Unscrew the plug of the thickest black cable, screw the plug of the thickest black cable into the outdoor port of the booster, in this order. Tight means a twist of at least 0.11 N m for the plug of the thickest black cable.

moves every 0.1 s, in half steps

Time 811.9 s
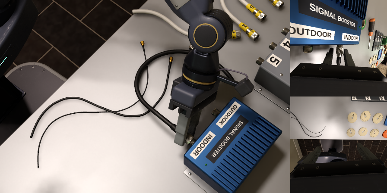C567 R402623276500600500441500419110e326558294 L503688301481578440446441440030e472609394

L501500502551500454500
L502500504552500453500
L503498505552500453500
L504498504552500453500e428456393
L505498504553500450500
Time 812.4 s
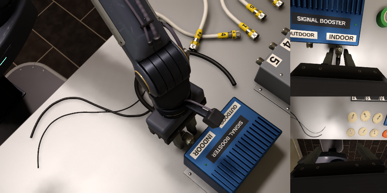C567 R402623276500600500442500419110e326558294 L504688302520597483433501426030e456590369

L503498505554498452500
L503496505556498451500
L503496505554500452500
L503496505555500450500
L503496505551500454500
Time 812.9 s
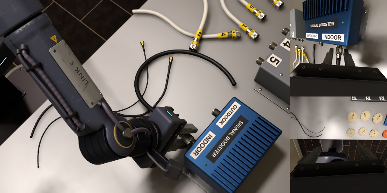C567 R402623275500600500441500419110e326558294 L505687303560575528448563442030e434594339

L499496503548500458500
L499496503540500464500
L499498503526500476500
L500500504515500486470
hold
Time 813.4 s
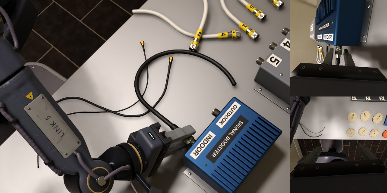C567 R402623275500600500441500419110e326558294 L505686303575549544466586462030e423608325

hold
hold
hold
hold
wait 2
L499500503497500504500
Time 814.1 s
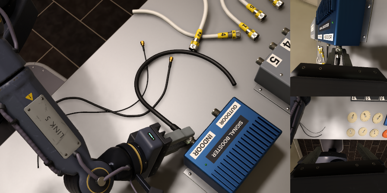C567 R402623275500600500441500419110e326558294 L505686303575549544466586462019e423608325

L499500503493500508500
L498502501483500515500
L496502502472500525500
L496504502464500532500
L496504502462498535500e556446566
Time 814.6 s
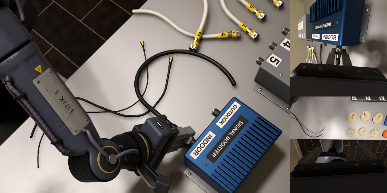C567 R402623275500600500441500419110e326558294 L505687303565569533452570447019e429598333

L496504502460498536500
L494504501460500536500
L494504501462500535500
L494504501460500536500
L494502501461500538500
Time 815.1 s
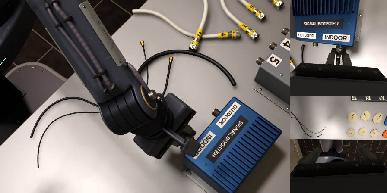C567 R402623275500600500441500419110e326557294 L504687302537593501435526428019e445588354

L494502501461498538500
L494502501460498536500
L492502502460500536500
L492502502460500536500
L492500502461500538500
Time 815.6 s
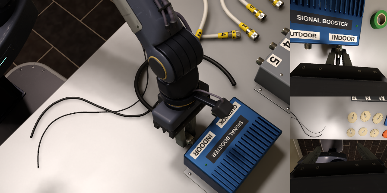C567 R402623276500600500441500419110e325557294 L504687301504593464435475428019e462593378

L492500502463500537500
L492500502463500537500
L492498502463500537500
L492498502465500533500
L492498502472500528500
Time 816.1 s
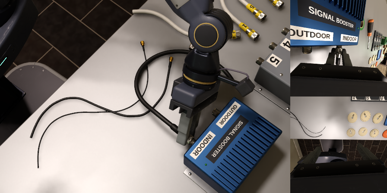C567 R402623276500600500441500419110e325557294 L503687301476571433451432446019e473610396

L493498504481500521500
L493498504490500512500
hold
L494500505499502503500
hold
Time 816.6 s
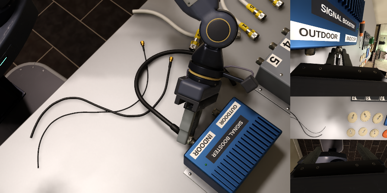C567 R402623276500600500442500419110e325557294 L503687301470561427458423453019e475617399

hold
L494500505501502502511
hold
hold
L497500504502500499500
hold
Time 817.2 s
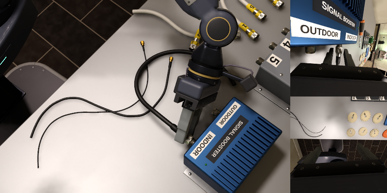C567 R402623276500600500442500419110e325557294 L502686301470561427458422453030e475617399

hold
L498500501504500498500
L498500501509500491500
L498500501520502481500
L498500501533502472500
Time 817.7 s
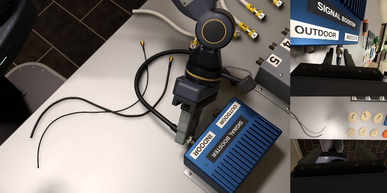C567 R402623276500600500441500419110e326557294 L502687301474568432452430447030e474612396

L499502503544500462500
L502502504550498457500
L502500504552500453500
L503498505552500453500e433440399
L503498505554500452500
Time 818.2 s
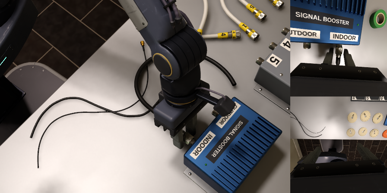C567 R402623276500600500441500419110e326558294 L503688302507595470434482427030e460592375

L503498505554500452500
L502498504553500450500
L504498504553498450500
L504498507554498452500
L503496505554500452500
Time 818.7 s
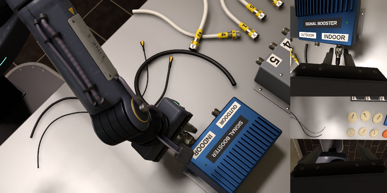C567 R402623275500600500441500419110e326558294 L505687303549586516441546434030e438591345

L503494505552500453500
L502496504548500458500
L499498503540500464500
L499498503526500476500
L500498504513500487470
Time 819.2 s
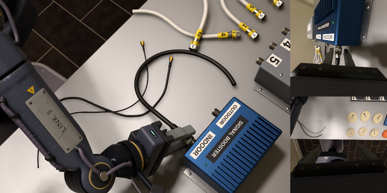C567 R402623275500600500441500419110e326558294 L505686303574552543464584460030e424607326

hold
L499500503502500499500
hold
hold
hold
L499500503497500504500
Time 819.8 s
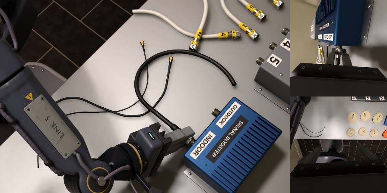C567 R402623275500600500441500419110e326558294 L505686303575549544466586462019e423608325

L499500503493500508500
L496502502483500515500
L496502502472500525500
L496504502466500531500
L496504502462500535500
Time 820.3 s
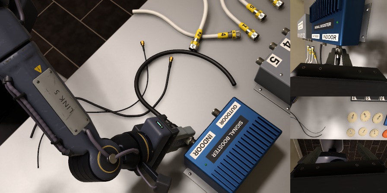C567 R402623275500600500441500419110e326558294 L505687303567566535455573449019e429598333

L496504502460500536500
L494504501460498536500
L494502501462498535500
L494502501460500536500
L494502501460500536500
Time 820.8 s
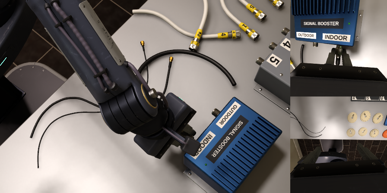C567 R402623275500600500441500419110e326558294 L504687302536593501435526428019e445588354

L494502501462500535500
L492502502463500537500
L492500502461500538500
L492500502461498538500
L492500502463498537500
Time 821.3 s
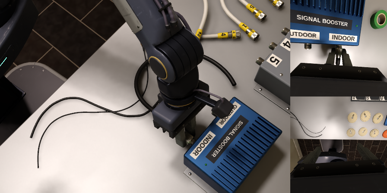C567 R402623276500600500441500419110e325558294 L503687302504593464435475428019e461593377

L492500502463500537500e555564577
L492498502462500535500
L492498502462500535500
L492498502464500536500
L493498504472500528500
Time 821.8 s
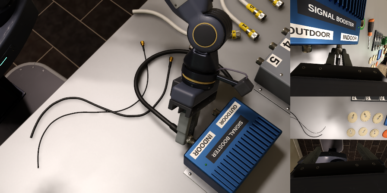C567 R402623276500600500442500419110e325558294 L502687301476571434451433445019e473610396

L498498501479500520500
L498498501488500511500
L498498501496500504500
L498500501
L498500501500500500500
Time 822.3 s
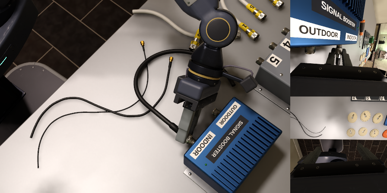C567 R402623276500600500441500419110e326558294 L502687301469561427458423453019e475617399

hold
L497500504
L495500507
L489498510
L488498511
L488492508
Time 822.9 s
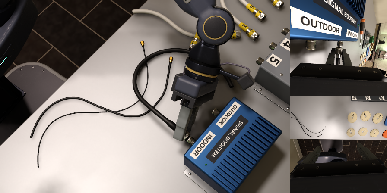C567 R402623276500600500441500419110e326558294 L501687303470561427458423453019e475616401

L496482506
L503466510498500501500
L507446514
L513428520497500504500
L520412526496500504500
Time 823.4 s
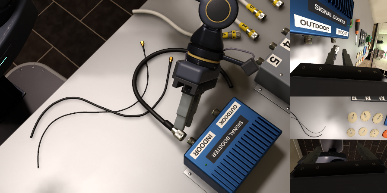C567 R402623276500600500441500419110e326558294 L502678305469560426458422454022e473610404

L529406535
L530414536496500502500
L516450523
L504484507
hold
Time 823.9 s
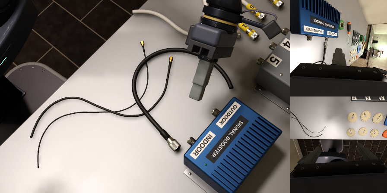C567 R402623276500600500441500419110e326558294 L508660313468558425460420456000e470605407

L498498501
L496500500503500496500
L494504496506500495510
L489510492509502491508
L485516488515504486512
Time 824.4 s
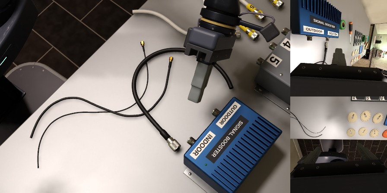C567 R402623276500600500441500419110e326558294 L507661312470562427457423453000e470603406

L481524485520504478500
L478526482523504475517
L478530484525504474500
L478532484527504473506
L481534485527504473500
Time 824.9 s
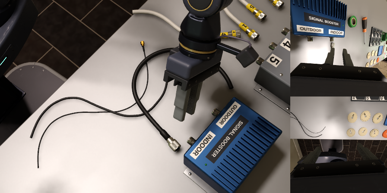C567 R402623276500600500441500419110e326558294 L502669307483581444440446441024e465594397

L482532487527504473506
L482534487527504473500
L483534488527504473506
L486534489528506475500
L486532489526506476504
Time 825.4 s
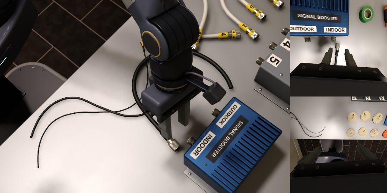C567 R402623276500600500441500419110e326558294 L498678304503594466428478434036e459587382

L488528490522504478500
L490522494519502479500
L494514496513502487500
L495510498507502492500
L498504501503500496500
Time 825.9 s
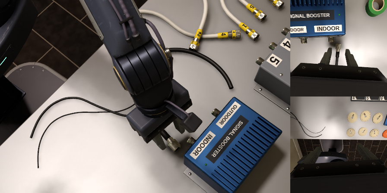C567 R402623275500600500441500419110e326558294 L496684302516597480424499435040e453586371

L496500502502500499503
L498498501
hold
hold
hold
